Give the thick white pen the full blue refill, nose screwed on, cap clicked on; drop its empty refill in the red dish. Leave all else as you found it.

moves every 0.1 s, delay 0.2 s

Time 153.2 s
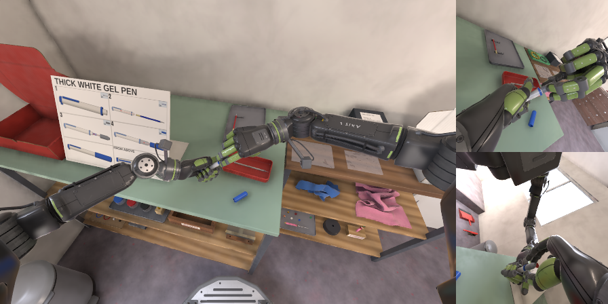C549 R500601335431572511445459427020t515530624i524564626m507564625r490540566l479539559e600561302 L498620328581535453458479412000t554400578i523454556m505456552r487458547l471458544e393593278 E500549

R498497501538460493500e471474517
R498497500538460493500
R498497499538460493500
R499497499536461494500
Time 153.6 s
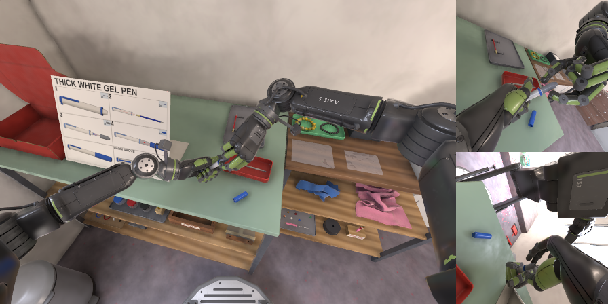C549 R500601335431572511499515401020t515530624i524564626m507564625r490540566l479539559e588552309 L498620328581535453458479412000t554400578i523454556m505456552r487458547l471458544e393593277 E500549

R500497500525474496500
R500498499510490498500
hold
hold
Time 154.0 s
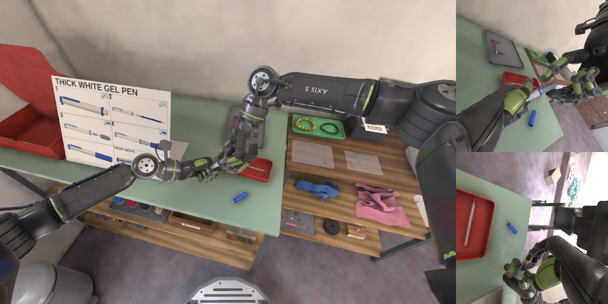C549 R500601335432572511537547420020t515530624i524564626m507564625r490540566l479539559e584545311 L498620328581535453458479412000t554400578i523454556m505456552r487458547l471458544e393593278 E500549

R499500499t500502501i500495500m500497501
R498500499500500500500t500504501i500494500m500496501
Rt500504500i500493499m500495500
Rt500506500i500493500m500494500
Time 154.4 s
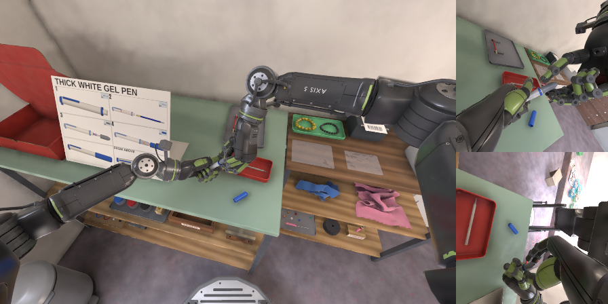C549 R499601335432572511537547420015t515531625i524560626m507562626r490540566l479539559e584545311 L498620328581535453458479412000t554400578i523454556m505456552r487458547l471458544e393593277 E500549

Rt500506500i500494500m500494500
R501499499497503500500t500505500i499500500m500494500
R501499499484517502500t500502499i499499499m500498499
R501500499471532505500t501507497i499493498m499497498
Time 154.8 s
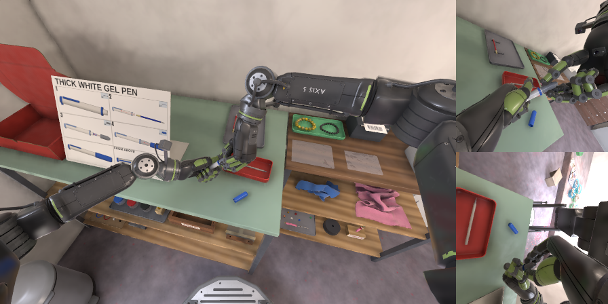C549 R499601335432573511536545418006t515535625i525556626m507556626r490540566l479539559e584545311 L498620328581535453458479412000t554400578i523454556m505456552r487458547l471458544e393593277 E500549

R502501499464539506500t501511496i498490497m499495497r500500497l500500498
R502500499462540507500t502515495i498490497m499493497e521522490
R501499498462540507500i498492497r500500497l501500497
R501499498463540506500r500500497
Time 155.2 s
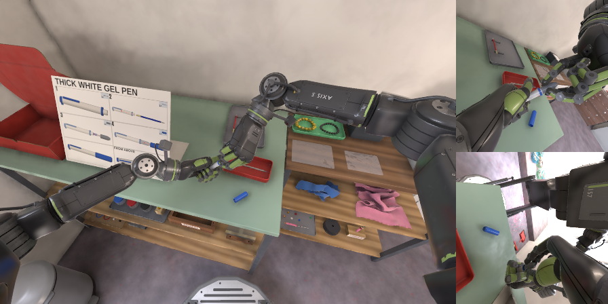C549 R499601335432573511484499401003t514536624i524554626m506555625r490540564l479539558e590554309 L498620328581535453458479412000t554400578i523454556m505456552r487458547l471458544e393593277 E500549

R500499498463540506500m500495497l501501498
R501500498463541507500r500500497l500500498 Li500499500m500499501r500499502l500500502
R501500498463541507500
R500499498463540507500m500496498r500501497l500500498
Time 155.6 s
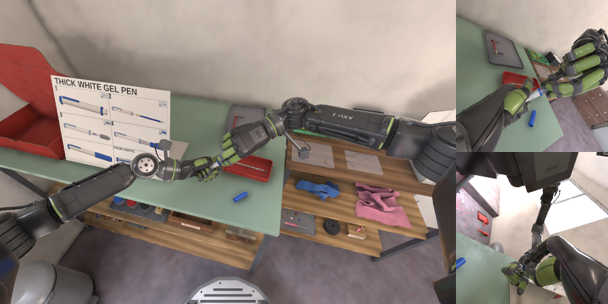C549 R499601335432573511436449443002t514537624i525554626m506554625r490540561l479540555e602562300 L498620328581535453458479412000t554400578i523454556m505456552r487458547l471458545e393593277 E500549

R500499498463540507500 Li500499500m500499501r500499501l500500501
R500499498463540506500 Li500498499m500498499r500499497l499499497
R499498498463540506500i497492497m500495498r500501498l500501498 Li500499500m500499501r500499501l500500501
R499498498463541506500 Li500499499m500499499r500499500l500500501
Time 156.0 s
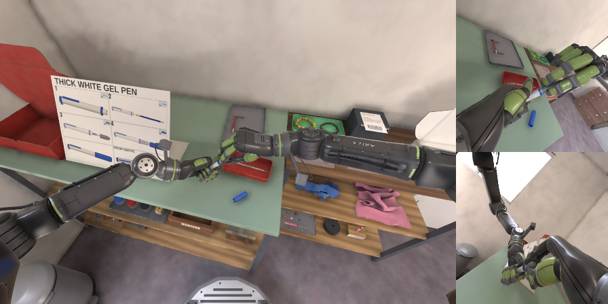C549 R499601335432573510430432522002t514537624i525554626m506554625r490541558l479540553e612566291 L498620328581535453458479412000t554400578i523454556m505456553r487458549l471458546e393593278 E500549

R499499498463541506500 Lm500498499r500499497l500499498
R499499498463540506500r500501499l500501499 Lr500499496
R499498499463540506500
R498497499463540505500e472512522
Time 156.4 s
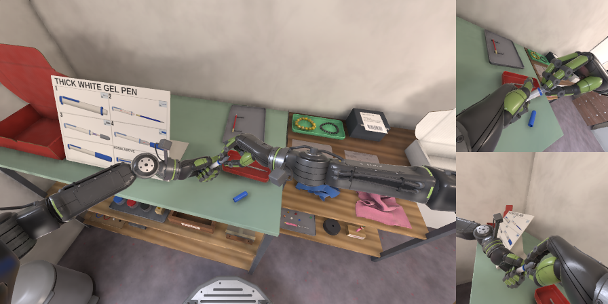C549 R499601335432572510470460587002t514537624i524555626m506554625r490542556l478541551e613573288 L498620329581535453458479412000t554400578i523454556m505456552r487458547l471458545e393593278 E500549

R498497499463540505500
R498497499463541505500e460503531
R498498499463541506500
R498497500463540506500e457502525
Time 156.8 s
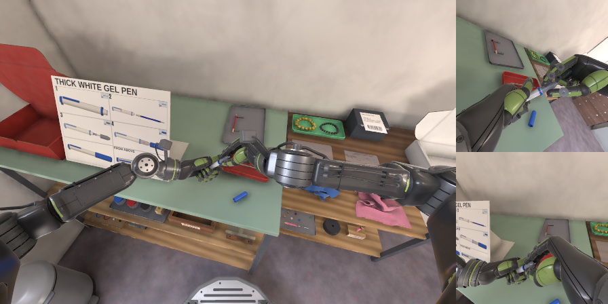C549 R499602335432572511530514594002t514537624i524555626m506554625r490543556l478542551e600578297 L498620329581535453458479412000t554400578i523454556m505456552r487458546l471458544e393593278 E500549

R498498500462540506500
R498497499463539505500e462502516 Li500499500m500499501r500499502l500500501
R499497499468534504500 Lm500499500
R499498500473528504500e480498508
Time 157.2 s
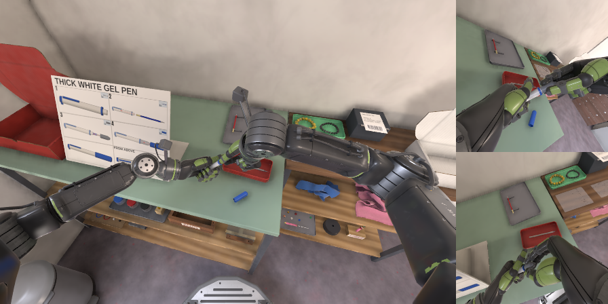C549 R499601335432572511569559541002t514537624i524554626m506554625r490543556l478542551e583580306 L498620329581535453458479412000t554400578i523454556m505456552r487458547l471458544e393593278 E500549

R499499500476525504500e479510503 Lm500499500r500499501l500500501
R500498500485516503500e481515499 Li500499499m500498500r500499497l500499498
R500499499495506501500 Li500499500m500499501r500499500l500500501
R500499499500501500500t502511496i498492497
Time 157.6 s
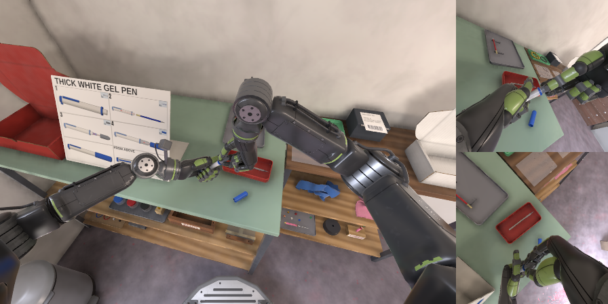C549 R499601335432573511572569494002t514537624i524555626m506554625r490543556l478542551e575583307 L498620328581535453458479412000t554400578i523454556m505456553r487458548l471458545e393593278 E500549

Rt502510497i498493497m500497498 Li500498499m500498499r500498498l499499498
hold
Ri498493498
hold
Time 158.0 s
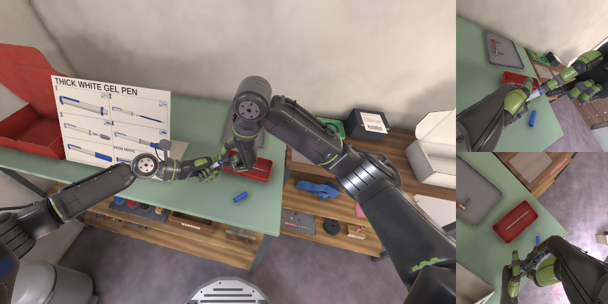C549 R499601335432573511573568493003t514537624i525555626m506554625r490543556l478542551e574583307 L498620329581535453458479412000t554400578i523454556m506456552r488458547l470458544e393593278 E500549

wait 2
Rt501505498i499496498m500498499
Rt500501500i500499500m500499500
Rt500498500i500502500m500502500
Rt500496500i500504500m500504500
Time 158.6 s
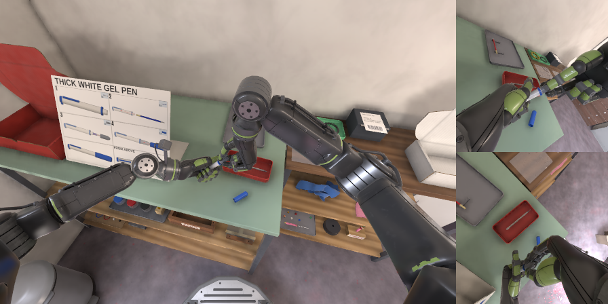C549 R499601335432573511572569493004t514536624i525555626m506555625r490543556l478542551e574583307 L498620329581535453458479412000t554400578i523454556m506456552r488458546l470458544e393593278 E500549

Rt500492500i500513500m500509500r500499502l500499501
Rt501494500i499511499m500509500r500499504l500499503
Rt501497500i498505499m500506500l501498506
Rt501500500i499499499m500501500r500499506l501500504
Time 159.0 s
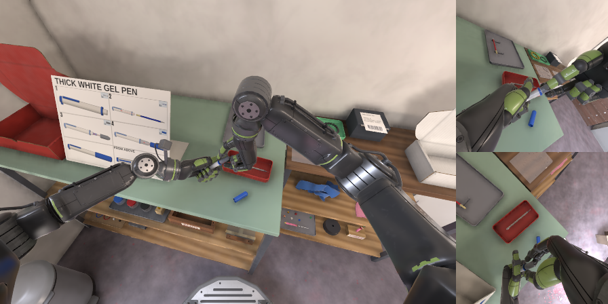C549 R499601335432573511572569493020t514530624i525566626m506563625r490542558l478541552e574583307 L498620328581535453458479412000t554400578i523454556m506456552r488458546l470458544e393593278 E500549

Ri500497500l500500502
Ri500498500r500499505l500500502
R500498499507493499500r500500502e509493501
R500498500522477497500r500500502e520485501
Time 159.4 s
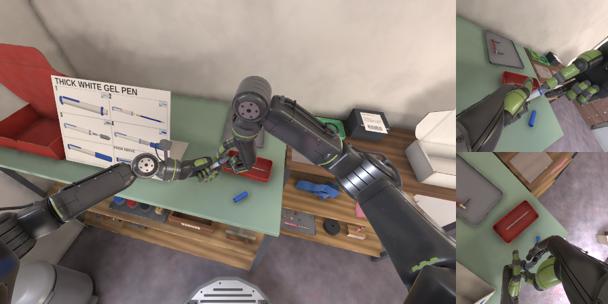C549 R499601335432573511572569493020t515529624i524564626m506564625r490540564l478540556e574583307 L498620328581535453458479412000t554400578i523454556m506456552r488458546l470458544e393593278 E500549

R501498499534464495500l500500502
R502499498537460494500
R502498498538460494500
R501498499538460494500l501499501
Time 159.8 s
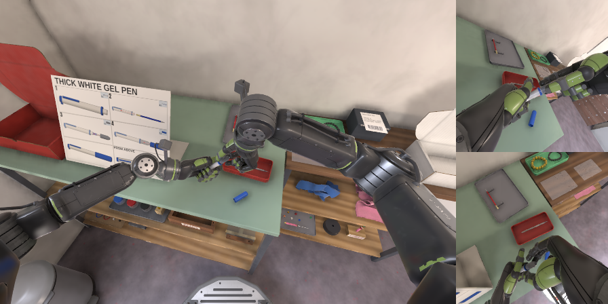C549 R498601335432573511566554552020t515529624i524564626m506564625r490540566l478540559e585579306 L498620328581535453458479412000t554400578i523454556m506456552r488458546l470458544e393593278 E500549

R501499499538460494500
R501500499538460494500
R502500498538459494500
R502499498538459494500
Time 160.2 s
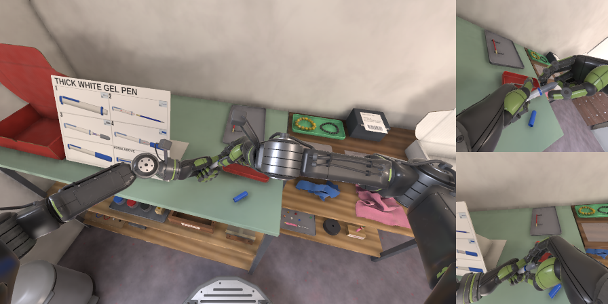C549 R498601335432573511521505598020t515529624i524564626m506564625r490540566l479539560e601579296 L498620329581535453458479412000t554400578i523454556m506456552r488458546l470458544e393593278 E500549

R501500499538460494500e529487478
R501500500538460495500
R501499500538459495500
R501499500537459495500
